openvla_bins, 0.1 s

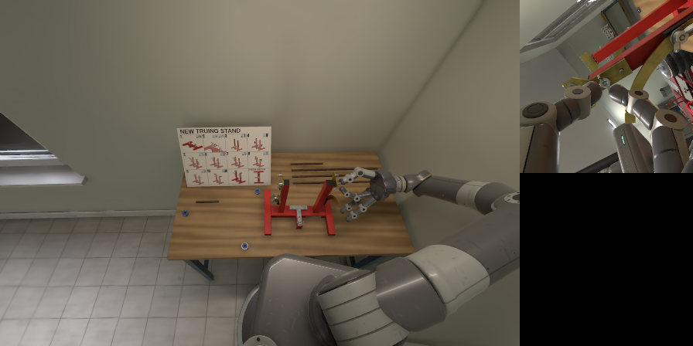R 321 48 837, -100 3 6, 5 94 33, 7, tips 0 -17 176, 30 123 159, 0 13 177, -30 125 157. Base. Camera 981, 0 -55 -83

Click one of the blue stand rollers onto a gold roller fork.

130 128 128 128 128 128 15 128 130 127 128 128 128 128 128 128 128 128 128 128 128 128
